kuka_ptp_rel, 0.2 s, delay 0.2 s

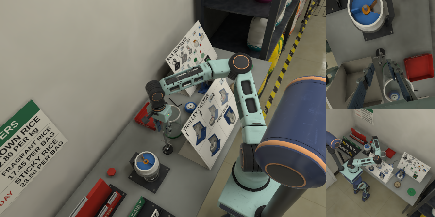R joints 61 70 95 112 -68 86 -40, 467 -21 1056, 0 2 -100, 100 2 0, 44. Torso joints 440. Base. Camera 13 456 2046, 42 -46 -78, -84 -53 -13

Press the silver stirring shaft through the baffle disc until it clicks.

PTP_REL {A1 -0.26, A2 1.86, A3 -2.20, A4 0.95, A5 -2.63, A6 -1.51, A7 0.74}
